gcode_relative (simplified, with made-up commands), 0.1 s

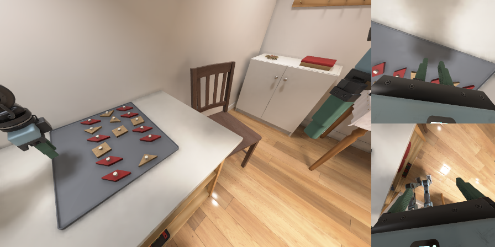R 385 -277 275, 0 0 -100, 0 -100 0, 110. L 477 449 81, 0 1 -100, 67 74 1, 27. Base. Head 0 41. Camera 232 1 421, 75 1 -66, 1 -100 0

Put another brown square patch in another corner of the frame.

T2 G91 G1 X10.6 Y-19.5 Z-3.6
